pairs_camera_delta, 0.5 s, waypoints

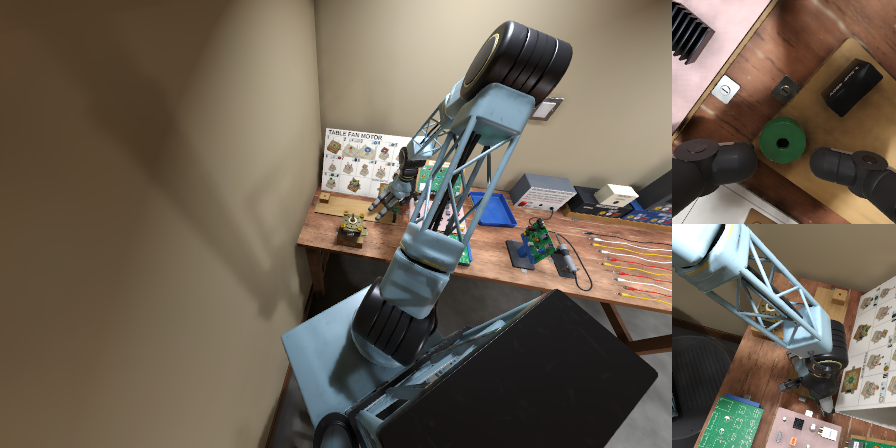R 287 -84 1067, 0 61 80, -90 34 -26, 34, tips 0 -30 158, 30 125 157, 0 27 160, -30 125 157. Base. Camera 835, 0 -60 -80

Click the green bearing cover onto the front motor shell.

position x=+0 y=+9 z=+12 grip=-1 thumb thumb_x=+0 thumb_y=+0 thumb_z=+0 index index_x=+0 index_y=-1 index_z=+0 middle middle_x=+0 middle_y=+0 middle_z=+0 ring ring_x=+0 ring_y=+1 ring_z=+0 | base forward=+0 left=+0 turn_left=+0.0
